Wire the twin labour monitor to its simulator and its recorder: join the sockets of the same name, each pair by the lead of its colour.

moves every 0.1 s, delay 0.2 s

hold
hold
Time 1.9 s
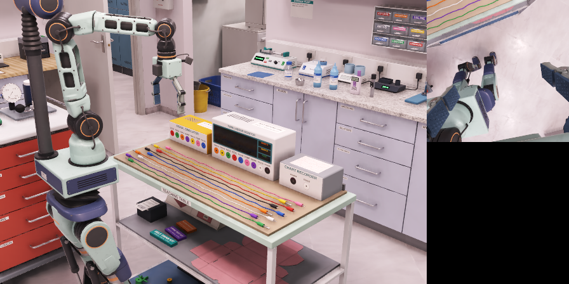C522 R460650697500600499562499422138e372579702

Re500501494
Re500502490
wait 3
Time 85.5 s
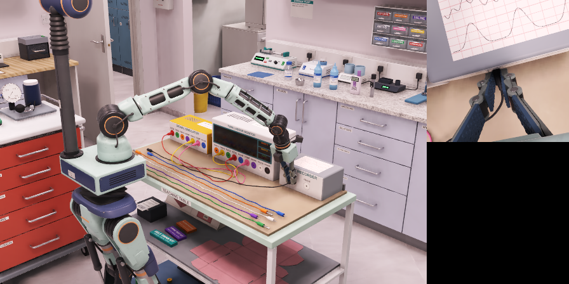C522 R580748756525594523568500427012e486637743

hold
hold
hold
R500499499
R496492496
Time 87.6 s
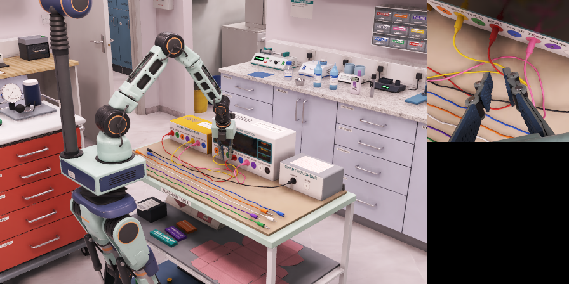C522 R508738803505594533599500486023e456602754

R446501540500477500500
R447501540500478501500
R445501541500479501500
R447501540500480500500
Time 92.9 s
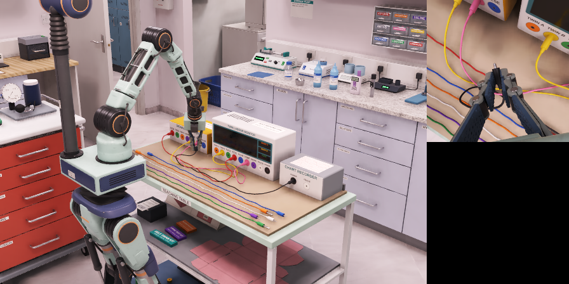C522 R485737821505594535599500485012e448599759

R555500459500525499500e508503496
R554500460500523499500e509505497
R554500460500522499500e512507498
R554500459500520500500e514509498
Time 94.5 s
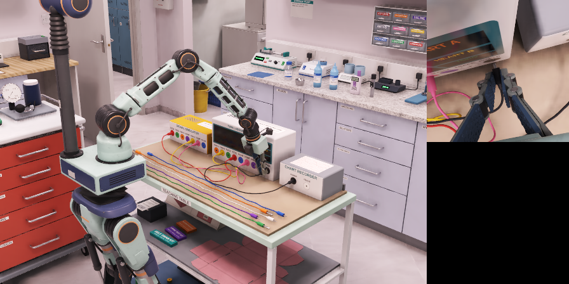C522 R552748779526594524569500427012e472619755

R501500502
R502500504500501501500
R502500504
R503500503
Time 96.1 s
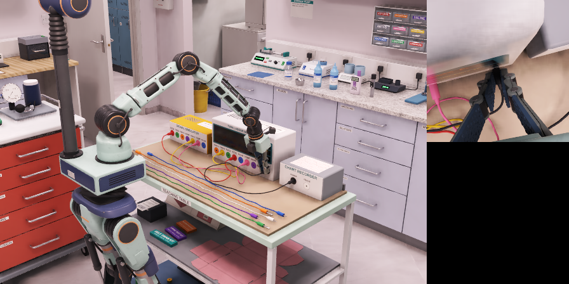C522 R555748782523595523568501427013e473623759

R501501501500500500500
R500500501501500498500
hold
hold
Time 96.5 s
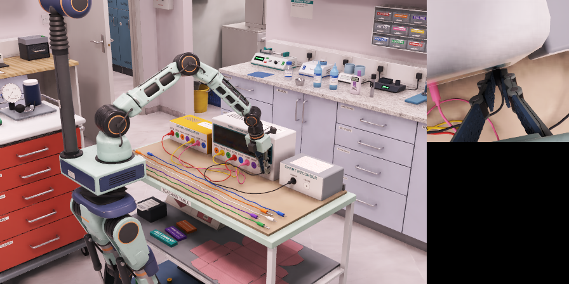C522 R555748782524594523568500427013e473623758

R501499501
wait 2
R500498500501500499500
R499498499
R498498499
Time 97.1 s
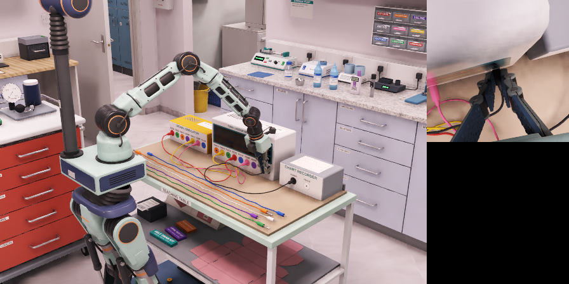C522 R555748782524594523568500427013e473623758

hold
hold
R499499500
hold
hold
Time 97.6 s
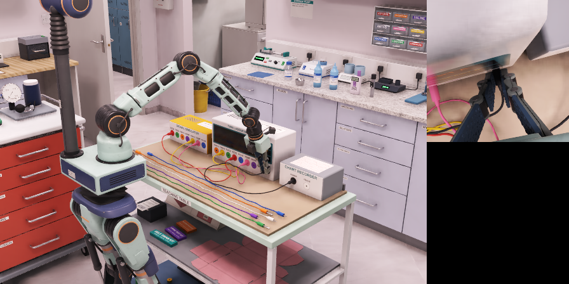C522 R555748782525594524568500427013e473622757

hold
R500500500
hold
hold
hold
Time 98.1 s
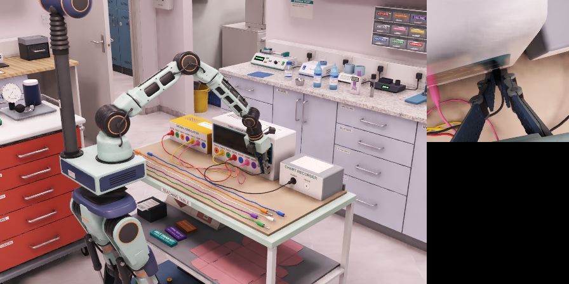C522 R555748782525594524568500427013e473622757

R500500500500500500510
hold
hold
hold
R500499500
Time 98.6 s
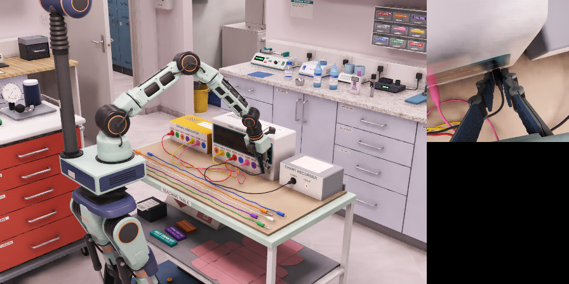C522 R555748782525594524568500427023e473622757

R496492497
R489483493
R474477498500499500500
R457477510500497500500
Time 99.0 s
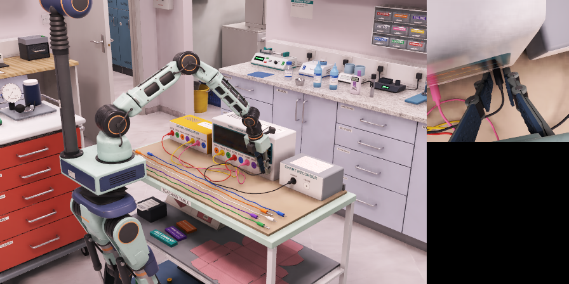C522 R554746782525594524568500427023e471619756

R445484523500492500500
R441493530500486500500
R441499534499481501500
R443501535499478501500
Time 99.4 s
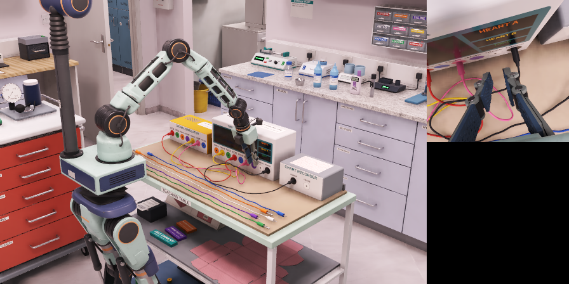C522 R535737787524593526574500433023e460605754

R441502537500475501500e487491502
R442502535500474501500
R442501535500473501500
R442501536500472500500
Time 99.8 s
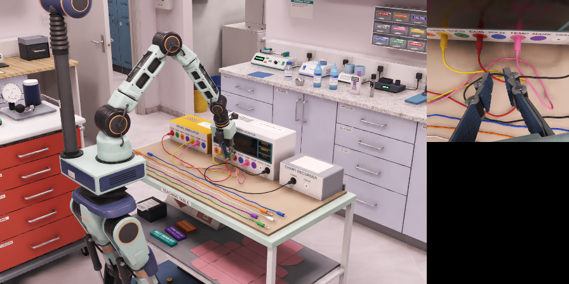C522 R510738802514594532592500461023e453601755

R442501536500472500500
R442501535500472501500
R442501535500472501500
R442501535500472500500e487503519
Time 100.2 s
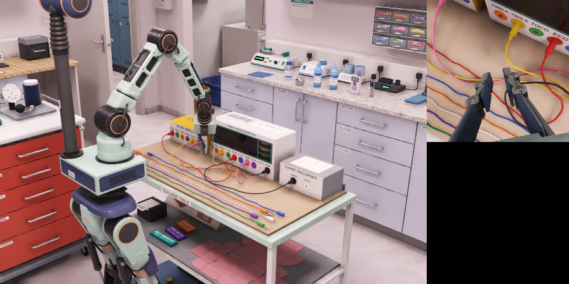C522 R485738818500594534600499501023e449600759

R442501535500473500500e485504522
R442501535500475501500e485506522
R443501535500477501500e484508523
R442502535500479500500e482509524
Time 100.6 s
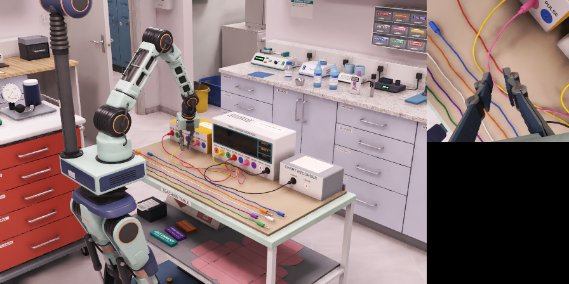C522 R460739833486594531591500542023e443602768

R443505535501483500500e481510525
R444510534501488501500
R454517528501494500500
R466524521500498500500
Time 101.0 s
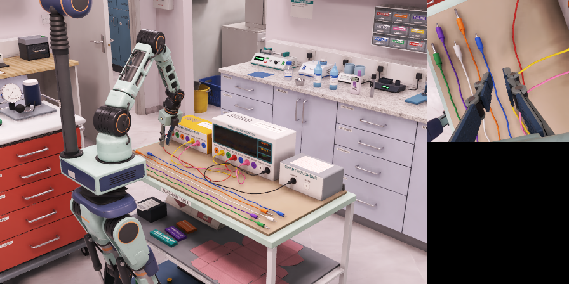C522 R436740849478594526575500566023e434607779

R479524513
R490520507
R496511502
hold
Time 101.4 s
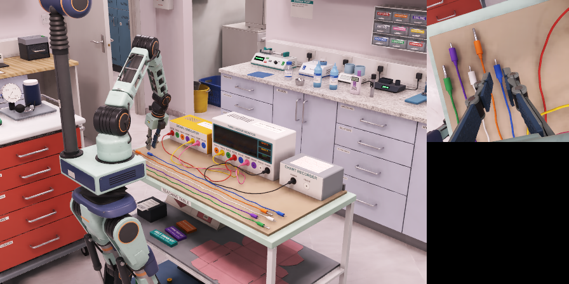C522 R422751857477594524573500568023e431614787

R500500500
hold
hold
R500504500
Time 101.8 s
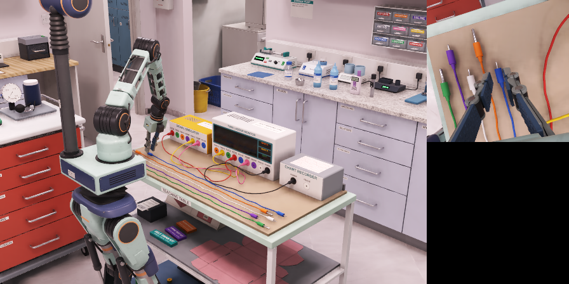C522 R422752857477594525573500568023e431615788

R501510501
R501513502
R501512501
R500508500
hold
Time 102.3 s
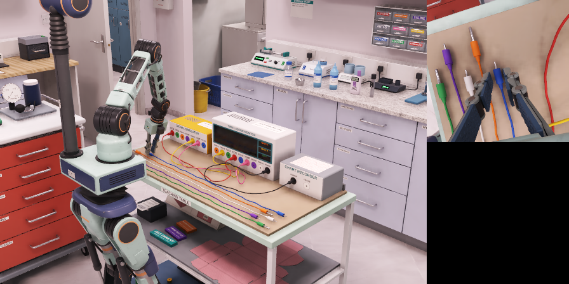C522 R422756858476594525573500568023e433618790

hold
R500502500500500500477
hold
hold
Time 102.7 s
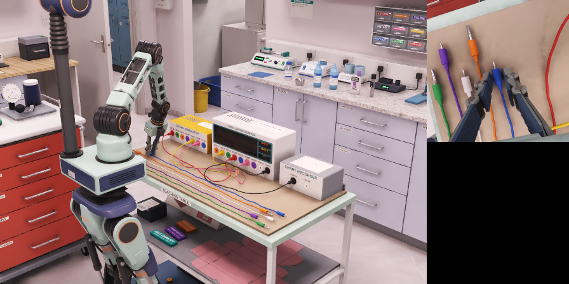C522 R422757858477594525573500568023e433618790

hold
hold
hold
hold
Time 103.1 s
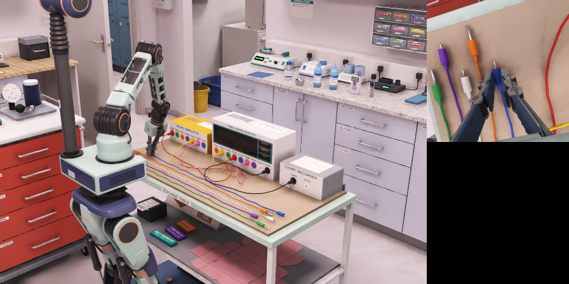C522 R422757858477594525573500568013e433619790

hold
R500491500
R501480500500501500500
R506466499500509500500
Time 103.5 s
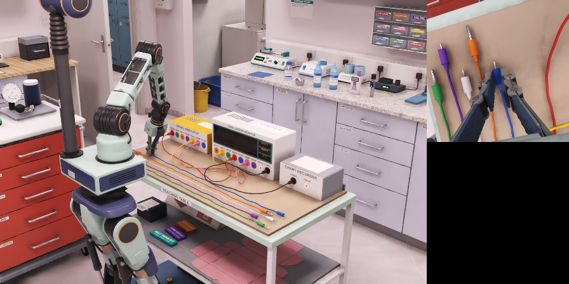C522 R422756858477594525573500568013e433618789

R513461498500519500500
R523466497500526500500
R531478496499529500500
R534488496499530501500e484489493
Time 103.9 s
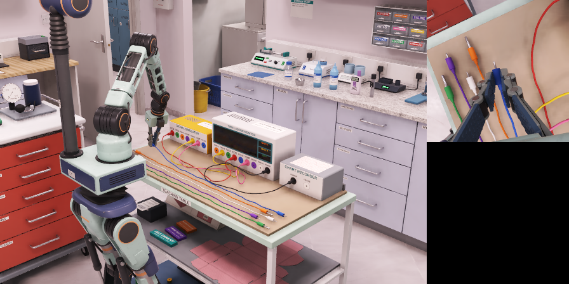C522 R428741857484594531588499548013e427606782

R534493496500531500500
R534497497500532500500
R533499496500531500500
R533501496500531500500
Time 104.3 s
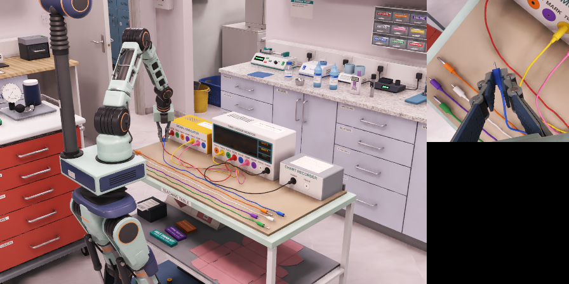C522 R443737855498594535600501503013e421603780

R533501495499531499500
R535501496499531499500
R537502497500531500500
R541506498500530500500
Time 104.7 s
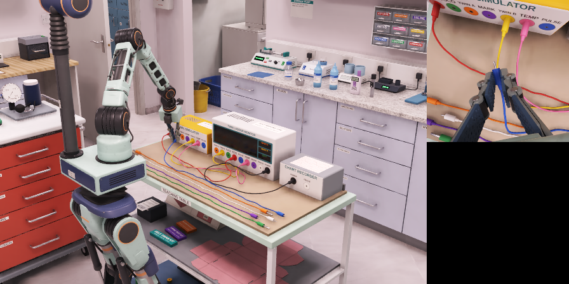C522 R457737853514594531591500458013e412605784

R543510500500528500500e485528525
R538515504500518499500e498529523
R530519508500506499500
R521518507
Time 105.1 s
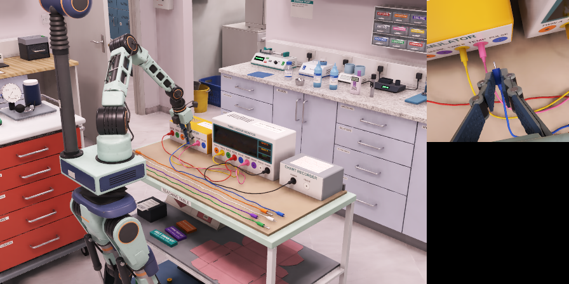C522 R474741853524594524569500428013e408616794

R511514506
hold
R500501501
R500500500
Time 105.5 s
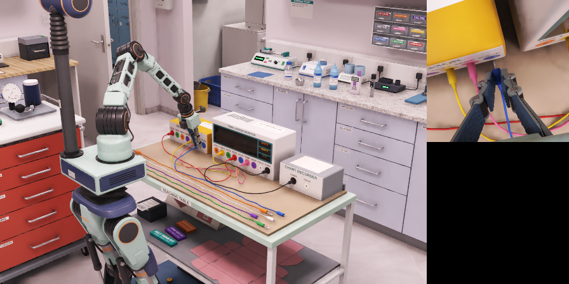C522 R480747856525594524569500427013e413622797

hold
hold
R501500501
R502500503
R504500504
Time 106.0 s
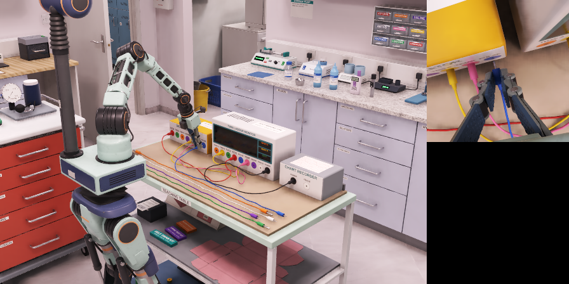C522 R480747856525594524569500427013e413622797

R504500504
R504500503
R504500503
R505500504
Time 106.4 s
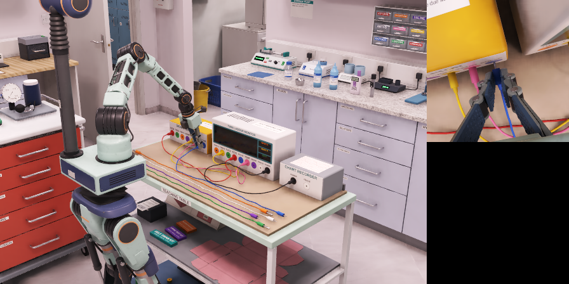C522 R482747857525594524569500427013e414623798

R505500505
R506500505
R506500506
R507499507
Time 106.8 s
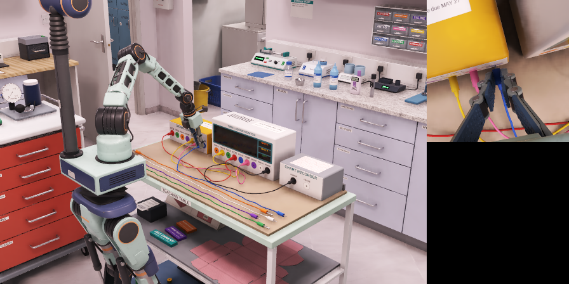C522 R483747858524594523569500427013e415624798

R508499508
R508499508
R509499508
R511498510
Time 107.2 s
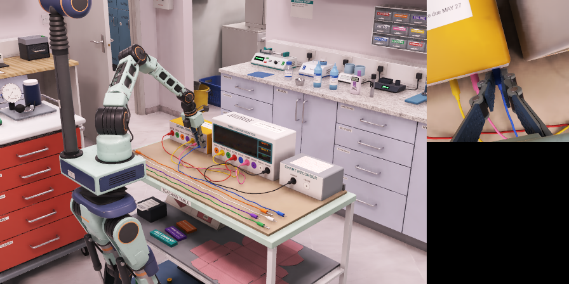C522 R484747859524595522569500427013e415626799

R512498511
R501500501502500498500
R500500500502500498500
hold
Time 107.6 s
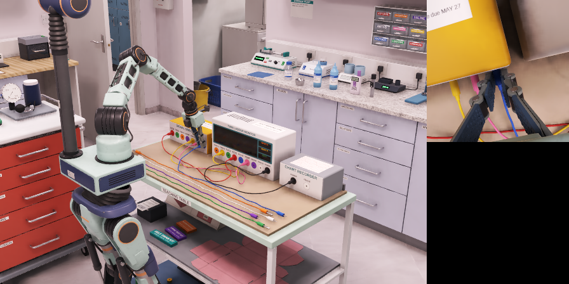C522 R484748860523595521569500427013e415626799

hold
hold
hold
R500498499501500498500
R499498498
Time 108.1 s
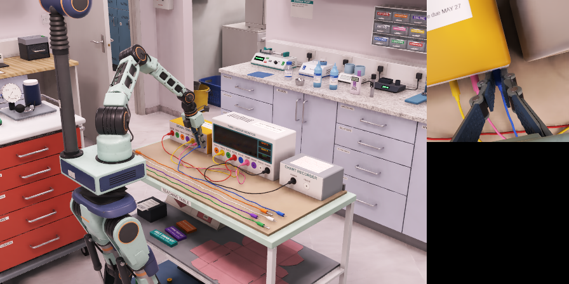C522 R484748860524594523569500427013e415626799

hold
hold
R500499499
hold
hold
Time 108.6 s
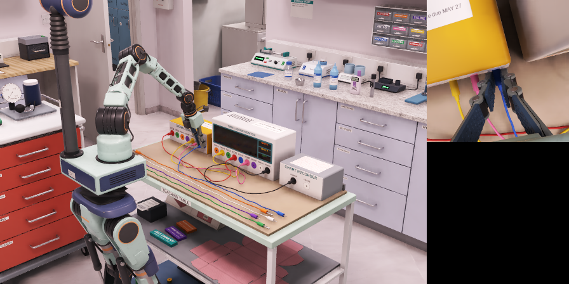C522 R484748859525594523569500427013e415625799

hold
R500500500
hold
hold
hold
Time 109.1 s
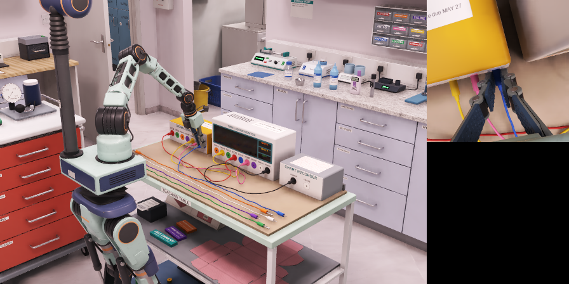C522 R484748859525594523569500427013e415625799

R500500500500500500510
hold
hold
hold
R499498499
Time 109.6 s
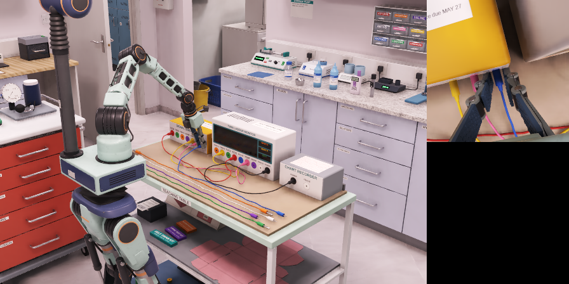C522 R484748859525594523569500427023e415625799

R495489494
R493481486
R500477469
R512480454500502501500
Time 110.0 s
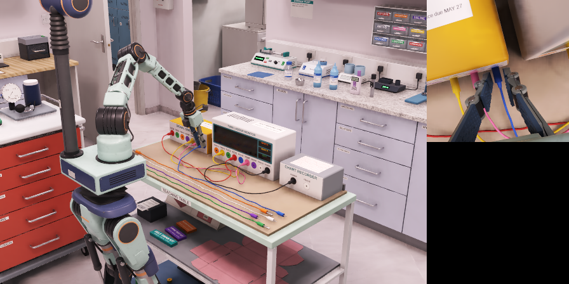C522 R483743857525594524569500427023e413620796

R523488445500507501500
R529495443500512500500
R531500444499516500500
R533501444499519501500e512495492
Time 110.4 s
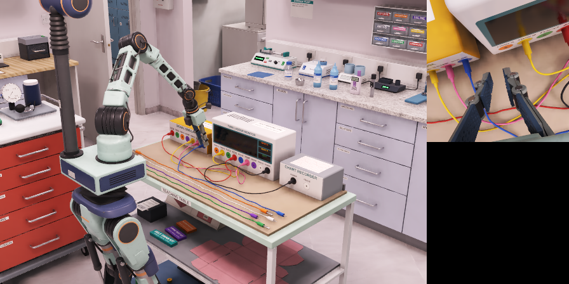C522 R491737835527594522562500421023e420608786

R533501444499520501500e511498495
R533501444500521500500e512499496
R532501444500522500500e512502498
R532501443499523500500e513505500
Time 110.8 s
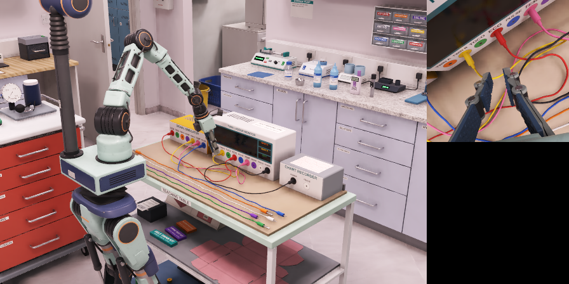C522 R505738810532594513536501407023e426606782

R533501443499524500500e514508502
R532501444499524500500
R532501444499524500500
R532501444499524500500
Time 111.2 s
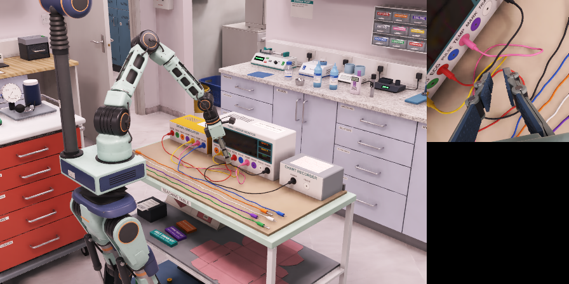C522 R518738786534594501502501400023e433609782

R533501443500524500500
R532501445500523500500
R532501444500523500500e527523502
R532501444499522499500
